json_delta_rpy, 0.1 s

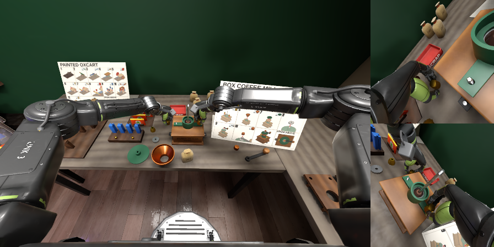R 543 -71 116, 0 -1 -100, 90 44 -1, 16, tips 16 30 124, 24 61 125, 6 62 125, -10 41 58, -21 41 52. L 627 109 24, 0 0 -100, -94 34 0, 29, tips 15 -25 124, 24 -69 125, 7 -69 125, -10 -40 66, -21 -39 60. Base. Head 0 47. Camera 104 0 559, 69 0 -73, 0 -100 0

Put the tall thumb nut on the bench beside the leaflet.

{"right": {"position": {"x": -0.2, "y": -0.2, "z": 1.0}, "rotation": {"roll": 0.0, "pitch": -0.2, "yaw": 3.0}, "grip": 0.01, "little": {"little_x": -0.3, "little_y": 0.9, "little_z": -1.0}}, "left": {"grip": 0.30}}
